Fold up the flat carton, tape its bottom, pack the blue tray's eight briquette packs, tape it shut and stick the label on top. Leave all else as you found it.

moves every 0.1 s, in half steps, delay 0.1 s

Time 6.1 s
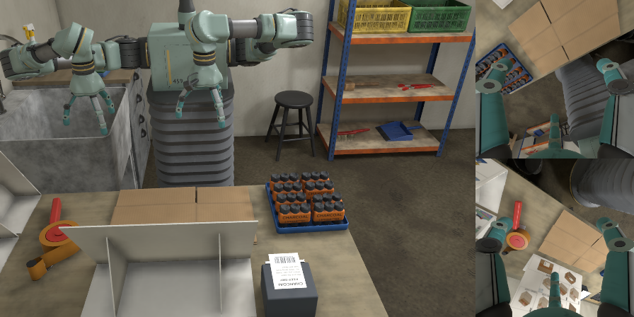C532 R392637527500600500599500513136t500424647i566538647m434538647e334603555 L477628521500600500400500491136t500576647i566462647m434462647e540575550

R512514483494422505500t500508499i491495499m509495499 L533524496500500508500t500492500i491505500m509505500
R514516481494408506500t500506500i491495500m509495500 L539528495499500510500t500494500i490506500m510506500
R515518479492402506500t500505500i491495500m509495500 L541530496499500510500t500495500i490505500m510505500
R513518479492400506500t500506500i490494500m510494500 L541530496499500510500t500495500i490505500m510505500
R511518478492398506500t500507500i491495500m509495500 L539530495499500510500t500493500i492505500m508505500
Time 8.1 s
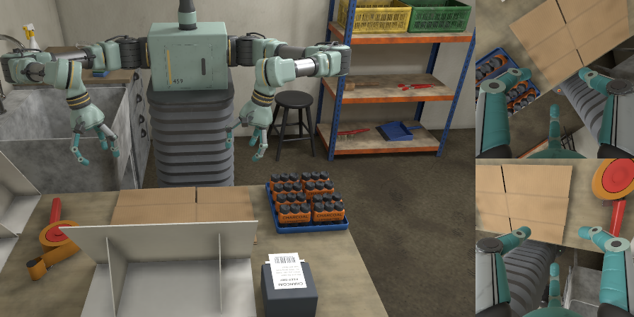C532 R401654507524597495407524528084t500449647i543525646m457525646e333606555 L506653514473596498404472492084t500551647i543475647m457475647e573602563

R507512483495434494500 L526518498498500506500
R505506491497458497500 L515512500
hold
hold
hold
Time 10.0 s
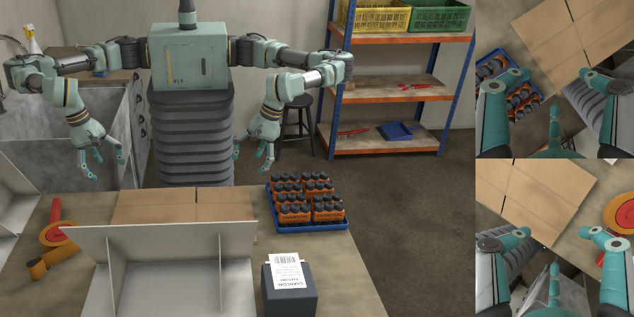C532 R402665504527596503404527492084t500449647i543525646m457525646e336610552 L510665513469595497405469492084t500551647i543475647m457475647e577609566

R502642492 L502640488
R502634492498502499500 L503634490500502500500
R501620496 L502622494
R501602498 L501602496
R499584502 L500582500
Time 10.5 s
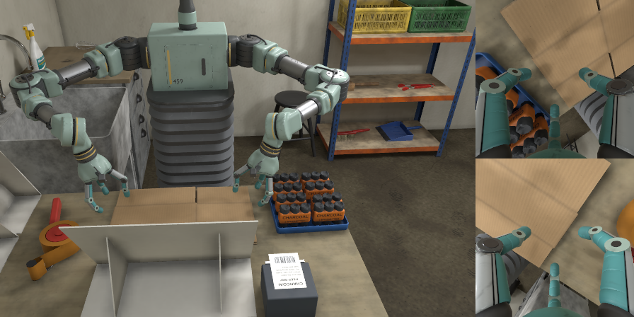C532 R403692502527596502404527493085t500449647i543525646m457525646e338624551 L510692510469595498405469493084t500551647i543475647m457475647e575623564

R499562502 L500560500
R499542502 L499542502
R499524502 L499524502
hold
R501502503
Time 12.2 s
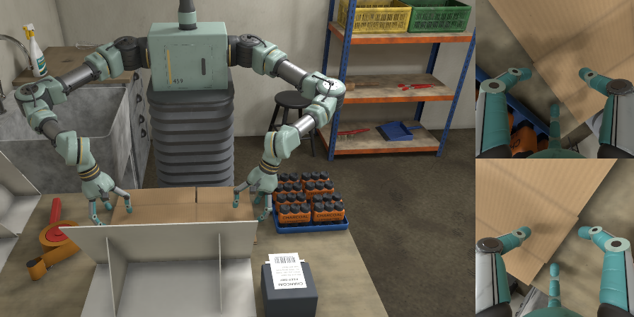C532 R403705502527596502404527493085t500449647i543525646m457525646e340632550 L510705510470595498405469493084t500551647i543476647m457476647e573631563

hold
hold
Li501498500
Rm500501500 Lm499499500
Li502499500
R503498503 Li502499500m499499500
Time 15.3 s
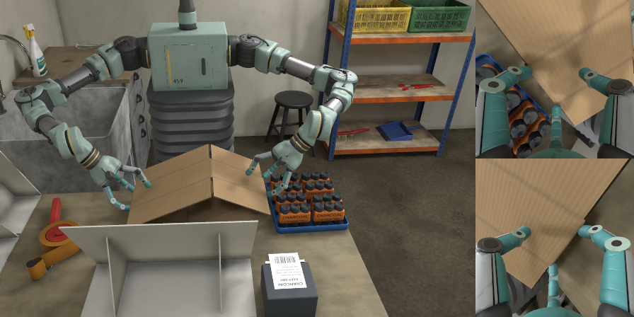C532 R423686503566575504425566494084t500450647i545523646m456522646e337635554 L519678510435575494425434493084t500551647i545478647m456479646e585628578

R598466509503500470500 L552446508497502529500m503499500
R596464509503500470500i500502500m501498500 L552444508497502529500i496504500m501498501
R593462510502500467500 L544440507497502530500i497503500m501497501
R591458510501500463500i500503500m502499501 L532434506496502534500i497501500m499497500
R585456510502502459500i500503500m502500501 L511432504496500539500i499500500m498497500
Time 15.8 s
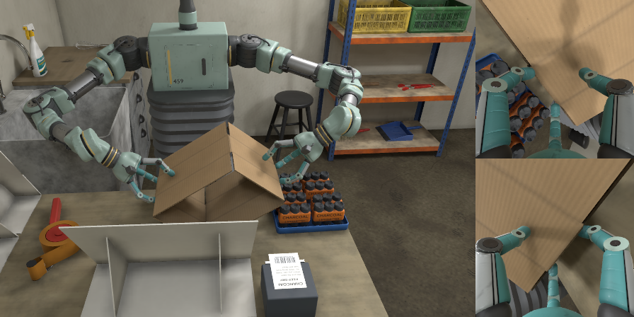C532 R443679505580559507441580495084t500449647i544522647m456522646e344642550 L530667511421561494439421494080t500551647i541481646m459477647e589628585

R577454509503502457500 L492432504495500542500i499499500
R567454506504502459500m502499500 L474438502496500545500i500499500
R559458506504500461500m502499500 L458446500496500547500i500499500m499500500
R555462506503500463500 L448454499496502547500i501499500
R555468506502500465500 L444464497496502545500
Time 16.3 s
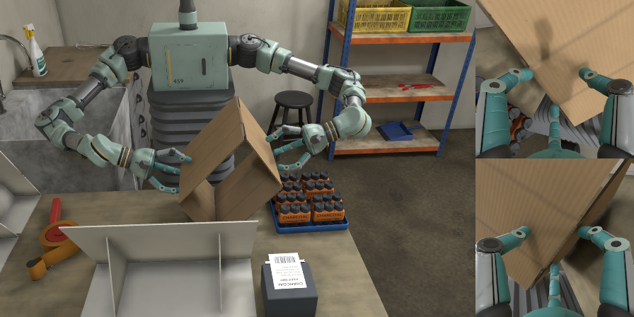C532 R459670506593535508465594497084t500449647i543525647m457525647e351652549 L527654511407535492465406497083t500551647i541477646m457475647e589630587

R548474507503502471500 L448474499496500541500i501499500
R540482506501502477500 L458482500496500532500
R528490504m501498499 L470490501497500522500i501500500
R515496505500500492500
R506498502 L489500503
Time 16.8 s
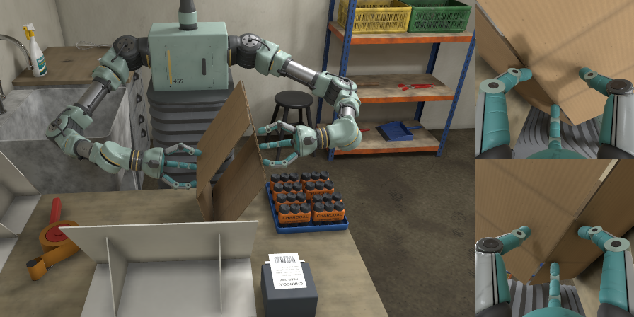C532 R468666507598519508481598498084t500449647i543525647m457525647e357660550 L518649510401512492488401499084t500551647i543476646m457475646e587638585

Li501499501
Rm500498500 Lm499499500
L495500503i501498501
Li501497501
Rm501498501 Lm499498501
R501498504499500502500i501500501 Li501496501
R496496505498500512500 L493500502
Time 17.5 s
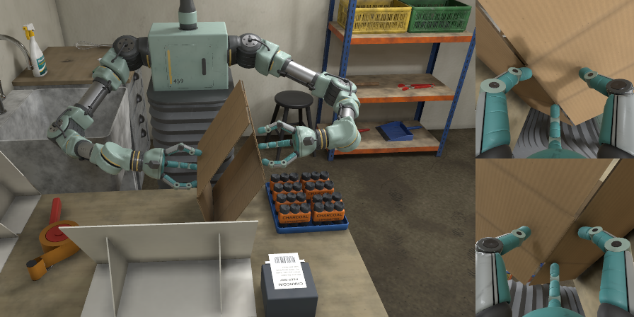C532 R468666506598518508482598499085t500449647i543525646m456525646e358661550 L518649511401511492489401499084t500551647i543476647m457475646e587639585

R489494503498500527500
R477490501496500547500i501500500 L491500501i501497500m499498500
R463490499496500561500m499500500 L493498502499500502500
R444496497495500570500 L491496503i500501499m500500499
R430504497496500568500 L489496503
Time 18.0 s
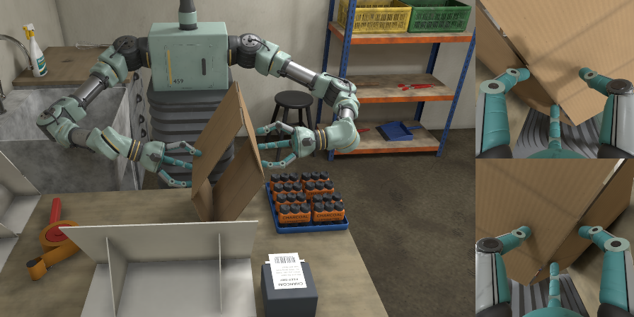C532 R464665506590543507458590496085t500449647i544525647m457524647e355649545 L517650510401510492490401499087t500551647i544472647m455474647e587639585

R421516497496502560500m500501500 L485494502i499503499m501500500e496498492
R420526496495502549500t500502500i499500500 L483496501501500503500e495498490
R421538497498502533500 L481496500501500504500
R425544498498502518500 L479498500500500508500i499502500
R427542500499508496500t500502500 L471498499498498512500i500501500
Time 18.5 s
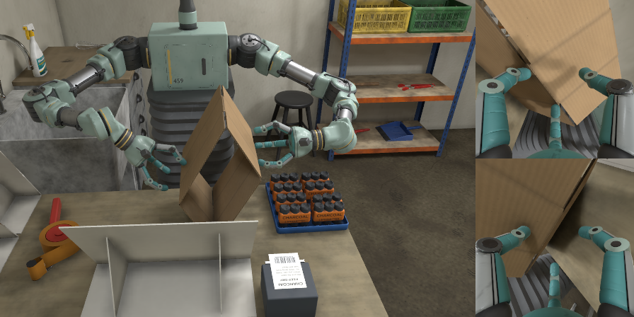C532 R448670505570571505429570495085t500449647i544525647m457525647e350631543 L515649510401508492492400499085t500551647i544475646m456476646e586639585

R425530504501516477500t500502500 L459500498498498518500i500500501m501497501
R429504505498526458500 L446498498497498524500
R435478507498534445500 L435496499497500529500m501499500
R446458504497540436500t500499500 L425498498496500532500
R456448499497540434500 L421504497496500532500m500501500
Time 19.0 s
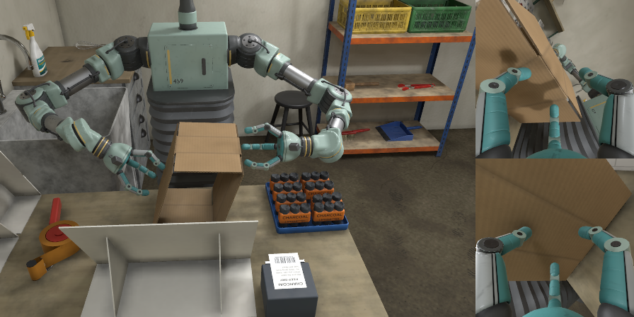C532 R435673505584554493446584504084t500451647i544525647m457525647e336638556 L505649509401494492506400500085t500551647i544475647m457474647e583645583

R470452495497536442500t500499500e465546573 L430522497497500529500m499501500
R483462493499526456500 L446540498498498520500
R497476497498516474500 L466560500500498513500
R506486500 L481570500501496503500
R511494504 L492562504506488487500
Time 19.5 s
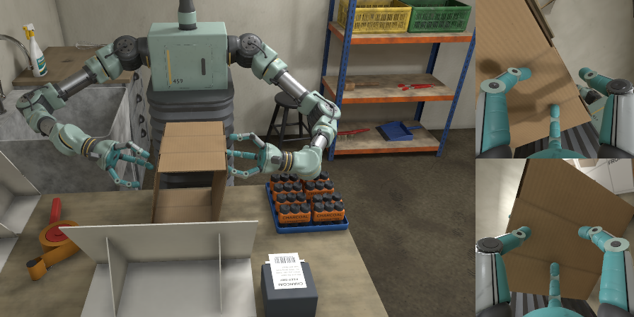C532 R430664504594524475478597511084t500450647i544525647m457525647e328647571 L494655508403478492522403502085t500551647i544475647m456475647e575658580

R513496504 L498544506511478470500e533478529
R513496504501500498500 L502524507517464453500e564438543
R513496504 L504506508520456441500
R513498504 L506496506520456443500
R511498504 L507492504517462453500
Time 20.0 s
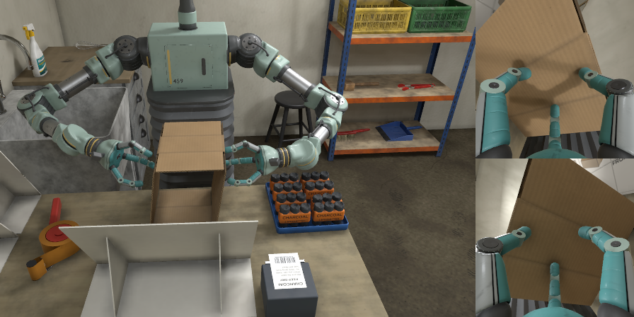C532 R433664504594523474479597511084t500450647i544525647m457525647e329648570 L493664509404505472496400493085t500551647i544475647m456475647e581653586

R510498503 L505492504509474471500t500499500
L501494503505486485500
Rm498501500
Lt500499500
Lt500499500
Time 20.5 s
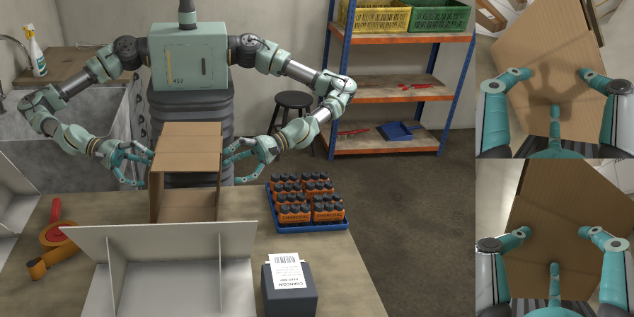C532 R434664504594523474479597511084t500450647i544525647m457525646e329648570 L494664508412523459482403486085t500551647i544475647m456475647e588638588

Lt500499499
R504496501 L496496501
R506492500504500499500 L494492500504500499500
R508476496513500500500m498501501 L490480497513500500500
R505456489527500500500 L488462492527502500500
R503436484537500501500 L487448488537500501500
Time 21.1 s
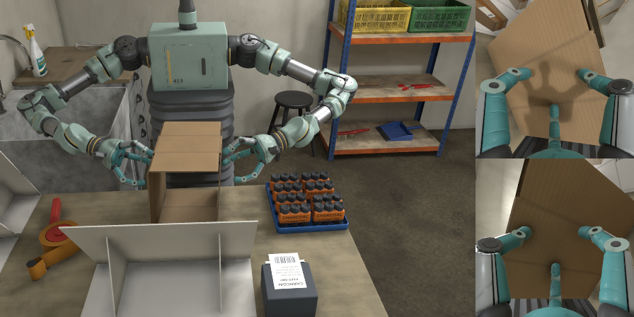C532 R435662503594524475479597514085t500450647i544525647m457528646e329647569 L494663508412524460482403482083t500549646i544475647m458474647e588637587

R500430479548500500500m497497500 L488444486548500500500
R501432477552500500500t500499500m497496500 L488448486552500500500t500501500m497502500
R501442475554502500500m496496500 L490454486554500500500t500502501
R499452475554500500500m496495501 L489462488554500500500m496502500
R499466475554500500500 L489470488554500500500
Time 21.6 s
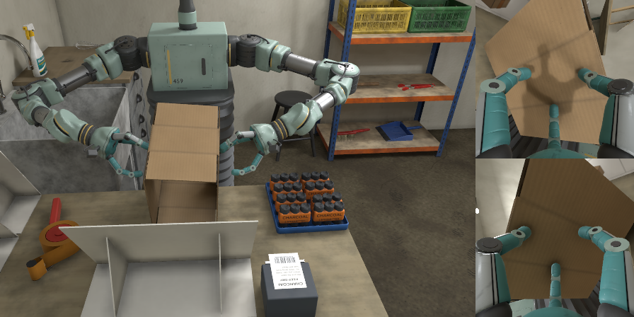C532 R434650499594531485478587545085t500449646i544525647m457527646e331637561 L492653505411535471482415451084t500550646i544475647m458474646e587623580

R499478475554500500500m497495501 L489476488554500500500
R501490477556500501500 L490482486554500500500m496501501
R500502481556500503500m497497500e528490469 L490490486554498500500e462466448
R499514483556500503500e537492461 L490498486554498500500m495501501
R498524485554500502500e538498464 L489506488554498500500t500502501
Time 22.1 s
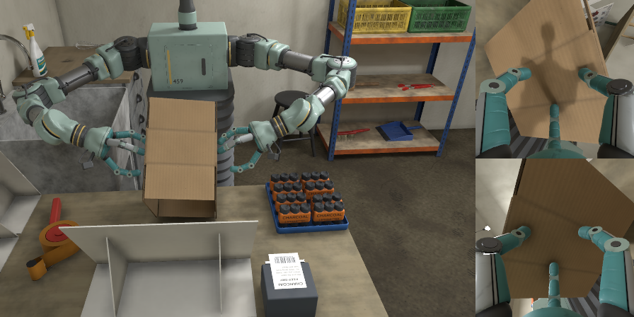C532 R433648494594535498477563574084t500449646i544525647m457523647e337632554 L491651502411543486483439423084t500550647i544475647m458475647e582615571

R498532487554500502500m496500500 L489514488554500500500
R499542489554500502500 L489524488554500500500t500501500m495501500
R500552492556500501500m497501500 L488534490554500500500
R500558494554500502500m497502501 L488542490552500501500
R499560496549500503500 L490544493550498501500
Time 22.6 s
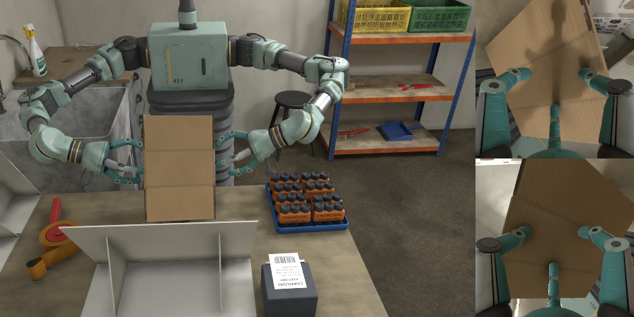C532 R431656491593534512477531592084t500450646i544525647m456523646e343633548 L490655500411545503483472406085t500550647i544475647m456475647e574613562

R501556498541500502500 L491544495544498501500
R502552501537500501500m496502501 L490540497537500501500
R503548503531500501500m496502500 L492540500531500501500
R503548505529500501500 L491540501527500500500
R503544505525500501500 L493538502525500499500
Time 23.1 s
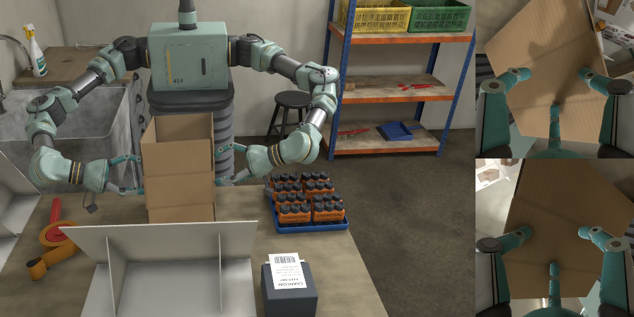C532 R431668490593530521476504597084t500450646i544525647m457525647e351638544 L489665499410542515483499401085t500551647i544475647m456475647e566618555

R500542506523500501500 L496536501523500501500
R492536506518500502500 L504530501521500500500
R478526504514500502500m496501501 L518522502
R468514503 L530510503508498500500
R463504503m501500500 L536504505t500499500m502499500
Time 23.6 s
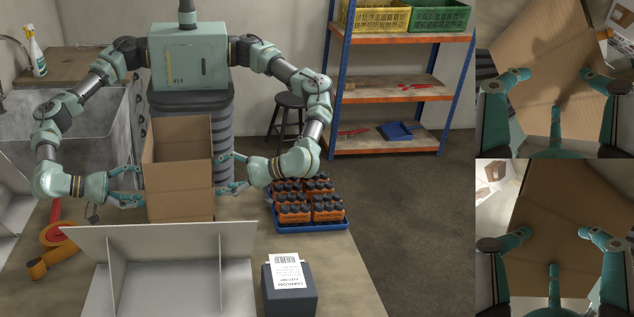C532 R428676490593527526476490597087t500450646i544525647m453526647e355642542 L490671499410539521483513402087t500551647i544475647m453476647e560623552

R470498503m503499499 L530500505m503499500
R482496505
Rm502499500 Lm502500500
hold
L501496504
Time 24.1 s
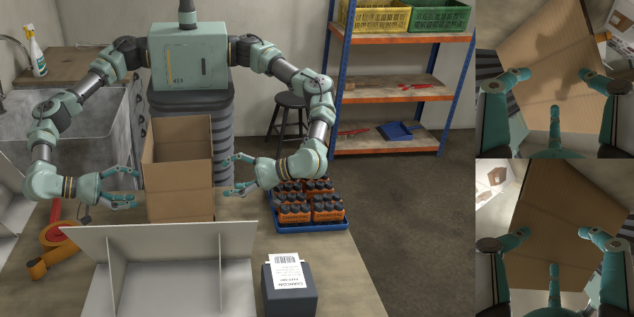C532 R424676490593527526476489597085t500449646i544525647m456525647e354641542 L495672499410539520484514402085t500550647i544475647m456475647e562624552

L501496504
hold
hold
hold
R503496505 L501496504
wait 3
R498478506t500497500i503502500m497502500 L501478504t500498500i498501500m503501500
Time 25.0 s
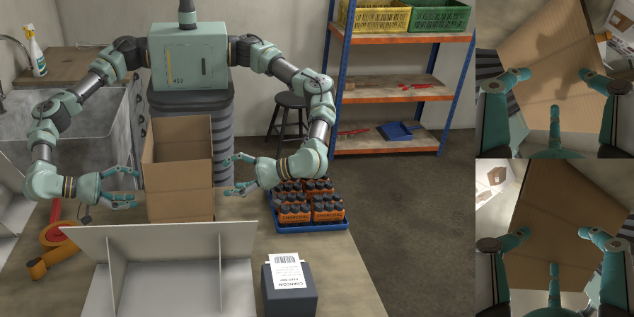C532 R424676490593527526476489597085t500449646i544525647m456525647e354641543 L495672499410539520484514402085t500550647i544475647m456475647e562624553

R494456505t500488500i510506500m490506500 L505456506t500494499i492504499m508504499
R491424503t500481500i517510500m483510500 L509426505t500498500i498501500m502501500
R488400505497500501500t500475500i522512500m479513500 L511402504499502497500
R490374505493498508500t500483500i518510499m482511499e484466499 L510386503495502490500e506424502
R492356506486498517500t500491500i511506499e474408496 L507378504491504482500i501499500e501406504
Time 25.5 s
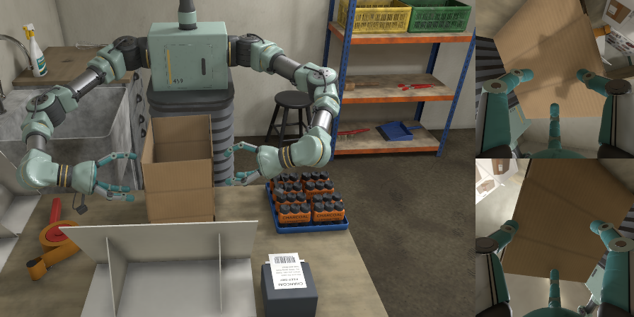C532 R422664490593528525476490597133t500425647i564537648m436537647e351637543 L496660499410539521483514402078t500548647i541477647m459476647e564619554

R496342505479496527500t500494499 L503376505485506474500
R499334504473496533500t500496500 L501374504482508469500
R502332507470494537500t500498500 L501372504480508464500
R505338510467494540500 L497378503478508462500
R512368529465494544500t500501500 L489400496477508459500
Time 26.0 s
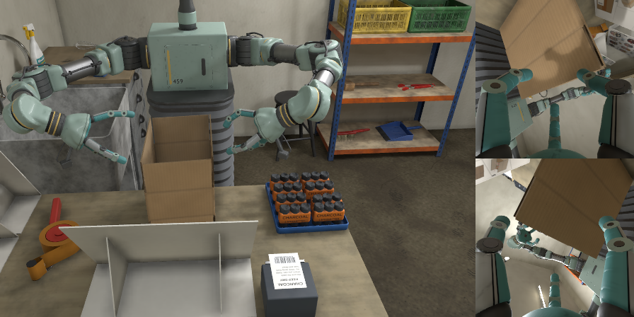C532 R421633490584549522474501597142t500417647i571541647m429541646e346615543 L497636499421558519481506402080t500548647i541476647m459476647e565598556

R522404551463494545500 L477426487474508456500
R534454580459494550500 L463460476472510454500
R544490600457494551500 L454484467471510451500
R551512612456492555500 L447502461470510449500
R554520617456492555500 L445508460469510446500
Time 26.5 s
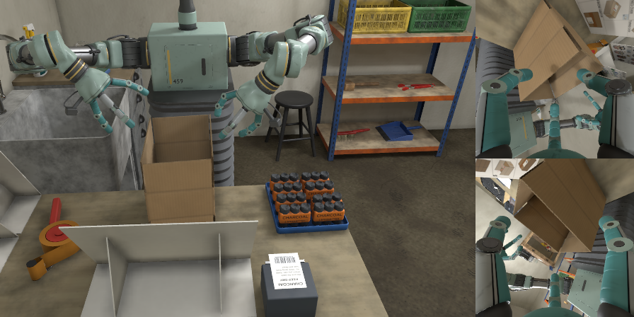C532 R427620503561579507467517593142t500418647i571541647m429541646e344596547 L492625495444582510475495403080t500548647i541476647m459476647e554580555

R555524620456492555500 L445510460469510446500
R555524620456492555500 L447510461469512446500
R554518611456492555500 L451512464468512448500e386460483
R546508596456492553500 L457514470469510451500
R531494568462492547500 L470514480474508456500
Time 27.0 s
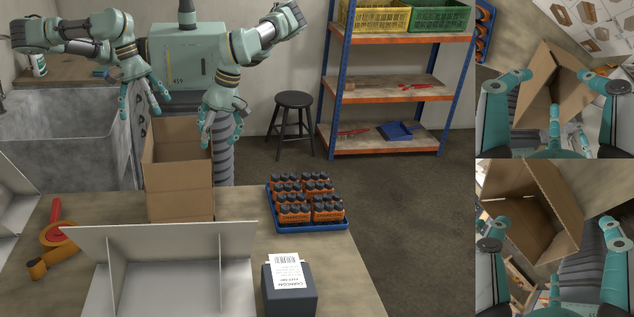C532 R436626525526595481453530583142t500418647i571541647m429541646e350581548 L482629485479598494464486408080t500548647i541476647m459476647e533570550

R519484541472494537500 L483514493479506466500
R509484518482496524500 L494510500486504479500
L497504501493502489500
R501494503
hold
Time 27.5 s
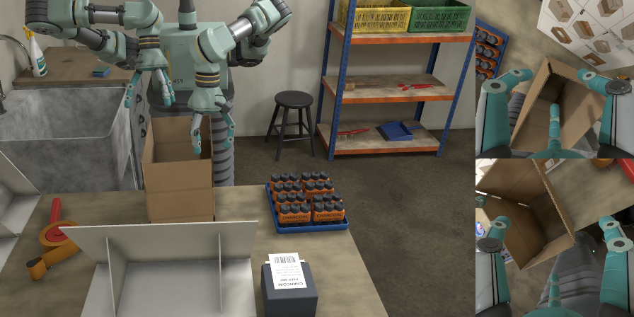C532 R439624531508594466444532576142t500418647i571541647m429541646e364566548 L479631483497598483458483411080t500548647i541476647m459476647e522565551

hold
hold
R501516503e500508494 L498518506
R501538503e502520486 L498538506500502500500
R501564503e503534476 L496566505
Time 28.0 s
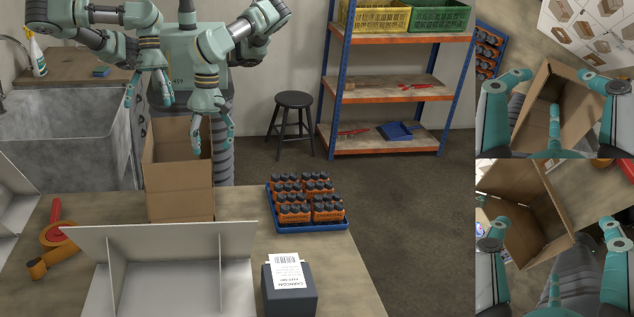C532 R439625531508594466444532576142t500418647i571541647m429541646e365566548 L479633483498598483458483411080t500548647i541476647m459476647e522565551

R502578501e506544468 L499578504
R503580497e506546466 L500580508
R504570489501500498500e505546470 L499570516
R504546474e502534480 L498546535502500501500
R504522459496500499500 L497522551
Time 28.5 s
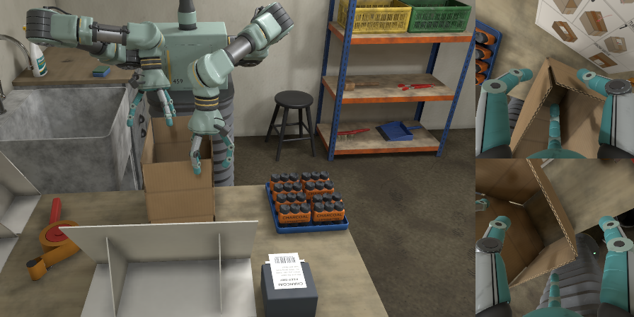C532 R439640529508594467444532576142t500418647i571541647m429541646e366573543 L479648484498599483457484411080t500548647i541476647m459476647e523571547

R504508447492500500500 L497508564506500500500
R505506443487500500500 L498508568508500500500
R506514441487500500500m501498501 L496518568512500502500
R507526444m504496503 L495530563515500500500
R506540447500502500500m507493505 L495542555515502500500t500494500
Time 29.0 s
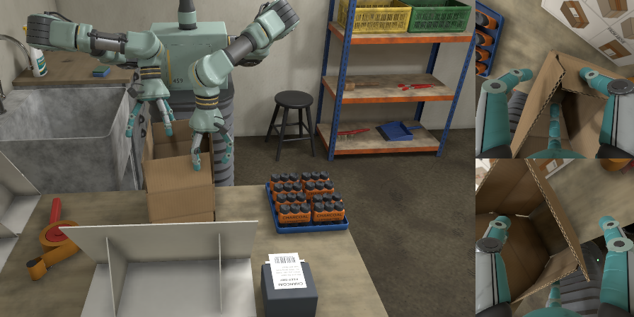C532 R440643519509592462443536574142t500418647i571541647m423547643e366576541 L478651496497599487457487410083t500553647i541476647m459476647e527569549

R505550451510502501500m510491506 L498550546515502500500t500492500
R502560459527502502500m513491507 L500546534513502500500t500491500
R503566463541500504500m514491507 L503540524511500499500t500490500
R505566470549502505500m514490506 L502526515t500490499
R505560476551502505500m513489506 L501514511
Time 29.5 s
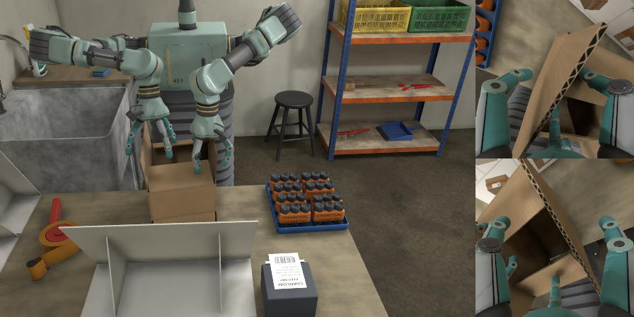C532 R441653511508597478443522579142t500418646i571541647m426546645e367585537 L477658503496600493457492410081t500551647i541476647m459476647e529571548

R505548485539502504500m512488506 L499500510t500491499
R503534490524502503500m511488505 L500478508
R501518496m511488505 L500438506t500493500
Rm508491504 L501402503t500502501
Rm506494503 L508378507501500503500t500505501
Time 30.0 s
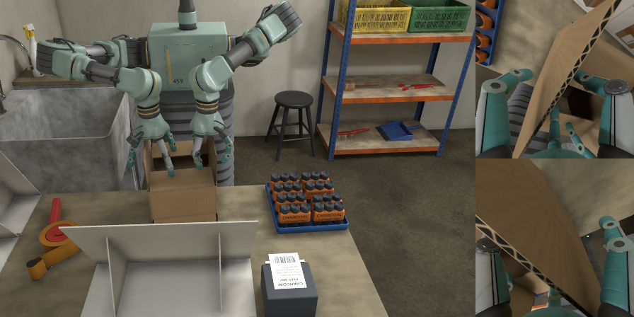C532 R441661508507600501443503582142t500417646i571541647m432538648e372592533 L477654504497600495457494410075t500542646i541476647m459476647e529570549

Rm505495502 L521378513501500511500t500505501
Rt500502501m504496501 L556406528502500528500t500503500
Rm503498501 L591446543503502543500
Rm502499501 L606480550504502547500
Rt500503501 L595498544503502543500e647552560
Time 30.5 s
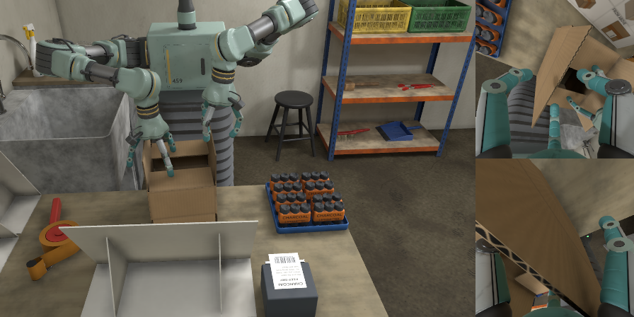C532 R441661508507600501443503582142t500417646i571541647m433537648e372592533 L486635508481598496458488410079t500548647i541476647m459476647e542563559

Rm501500500 L561502532502500528500
Rt500502501m500499500 L528502517502500515500
Rm499500500
Rm498500500
Rm498501499
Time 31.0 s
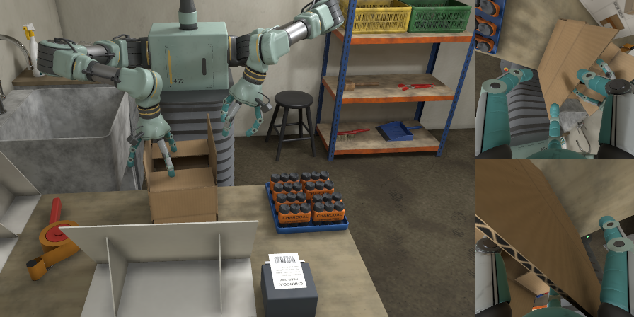C532 R441661508506600500443503582142t500418647i571541647m432539648e372592533 L496635513465594497460483410079t500548647i541476647m459476647e562570567

Rm498501499
Rm497502499
Rm497502499
L497498501
Rm498501499
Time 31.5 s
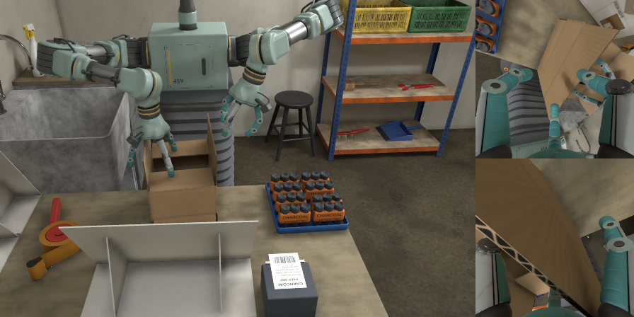C532 R441661508506600500443503582142t500418647i571541647m430540647e372592533 L496635513465594497460483410079t500548647i541476647m459476647e562570567

hold
Rt500501500 L499498502
Rm499501499
hold
Rm499501499
L499506502
Rm500502500 L497522501
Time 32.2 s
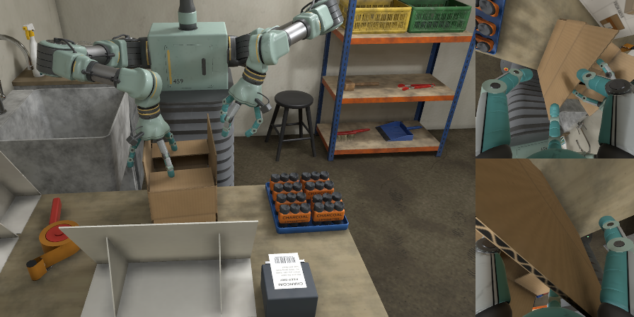C532 R441661508506600500443503582142t500418646i571541647m428541646e372592533 L496635513466594497460483410079t500548647i541476647m459476647e562570567

L495544503
L493564502
Rt500501501 L481562500
L463542499501500498500
L444516497
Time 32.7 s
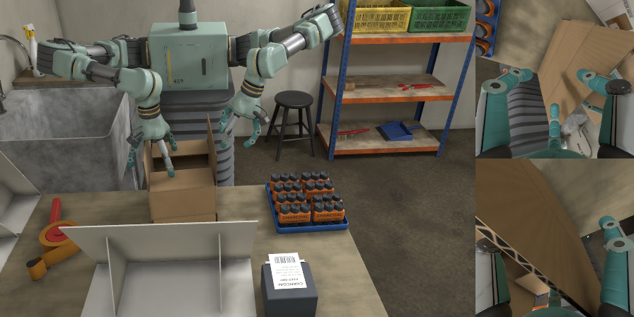C532 R441661508506600500443503582142t500418647i571541647m428542646e372592533 L494645513466594498460483410079t500548647i541476647m459476647e562574565

Rm501500500 L432502498
L425504498
Rt500499500 L425514498t500501500
L430530497
Rm500498501 L437546499t500504501
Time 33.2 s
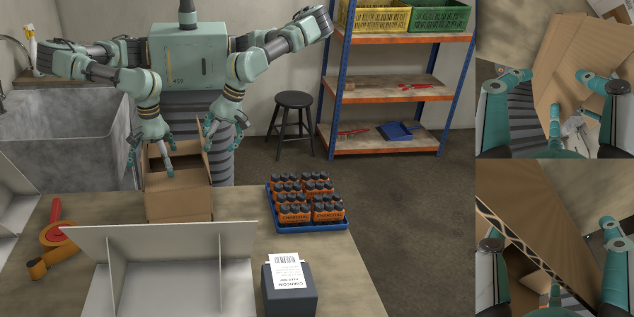C532 R441661508506600500444503583142t500418647i571541647m429543646e372592533 L481648511467594497461483410078t500545646i541476647m459476647e554574558

Rt500501500 L448558500
L461564503t500505501e466530467
R501492503m500497500 L476564503
R501476503m500498501 L489558503
R501440503t500502500m501498501 L496544501503500499500
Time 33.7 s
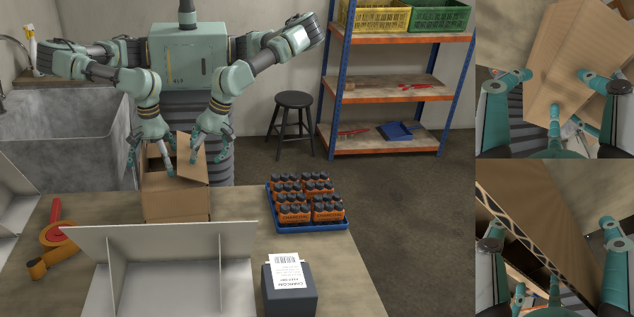C532 R441661508506600501443503582142t500417646i571541647m429541646e372592533 L472658511466594496460482410080t500549647i541476647m458476646e547578552

R501396503t500501500m499500500 L499530502t500502500
R493366502501500498500m495500498
R477358499502500494500t500499500m489502496 Lt500501501
R443390495506500487500 Li498501500m504497501
R397444493506500481500m497501499 Lt500492500i491505499m512501500
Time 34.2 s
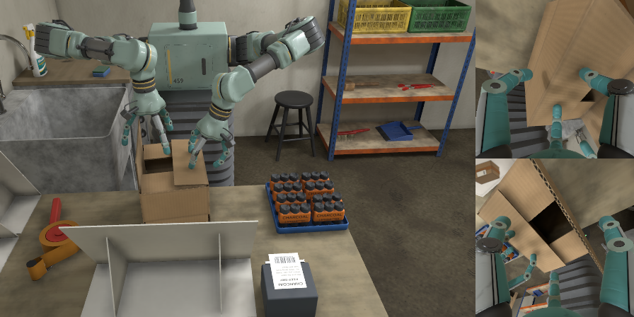C532 R439640508506600500443504582142t500418647i571541647m429540647e372581537 L472661511464593497460482410083t500551647i541476647m455479646e547580551

R371490496505500478500m500501500 Lt500486498i483510496m519506497
R373524496503500478500m501500500 L501510504t500483497i483510495m523509496
R404550498501500484500 Lt500488498i494504498m517506498
R450570499 Lt500497500i504498501m506501500
R496568501 Lt500502501i509495503m499497502
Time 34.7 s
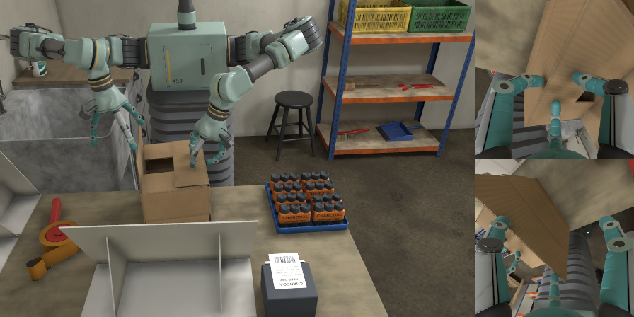C532 R417640507521598501444511582142t500417646i571541647m426540646e350586546 L471661511465594497460482410054t500539645i525485643m467484644e546580550

R529560503m505501502 Lt500504501i509495502m497495502
R552550501t500508503m507501503 Lt500504501i507496501m496494502
R565540501t500514506m511502504 Lt500504501i505497501m495492502
R573540502t500518507m514502505 Lt500504501i504497501m494492503
R574546504t500521509m516499506 Li503498500
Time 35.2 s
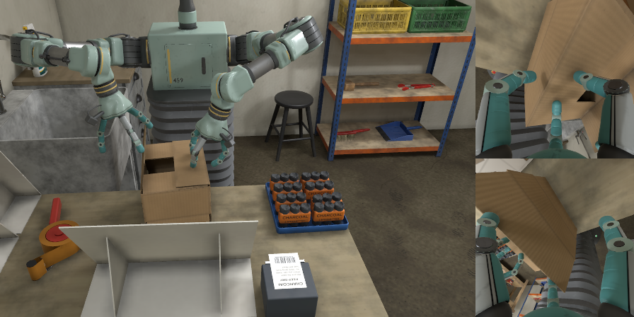C532 R424645507526597496446518582142t500406641i571541647m420541643e348591546 L472661511465594497460482410066t500542646i536479646m465484644e546581550

R571554507t500523509m517499506 Lt500504501i503499500
R565562508t500523509m516499506e571514455 Li502499500m498492501
R552566508t500522508m515500505e560518462
R539568510510498507500t500521507 Li501499500
R524562510m512500503
